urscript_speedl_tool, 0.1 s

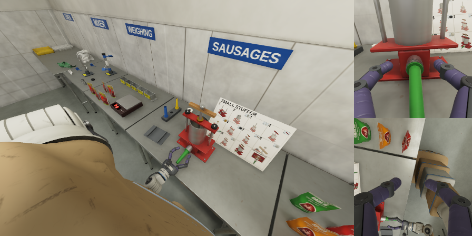R 410 324 -65, -1 100 -1, -52 -1 -85, 38, tips 0 -27 146, 0 27 147. L 35 640 347, 65 2 76, 76 2 -65, 66, tips 0 42 146, 0 -41 146. Base. Head 40 45. Camera 730, 0 71 71, 100 0 0

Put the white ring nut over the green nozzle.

speedl(in_tool([-0.003, -0.001, -0.001, 0.00, 0.00, 0.00]), a=5) # right
rq_move(178) # right
set_thumb([0.000, 0.000, 0.000]) # right
set_index([0.000, 0.000, 0.000]) # right
speedl(in_tool([0.089, -0.106, -0.055, -0.41, -0.45, 0.40]), a=5) # left
rq_move(122) # left
set_thumb([0.000, 0.000, 0.000]) # left
set_index([0.000, 0.000, 0.000]) # left
set_base([0.000, 0.000, 0.00])
set_head([0.00, 0.00])
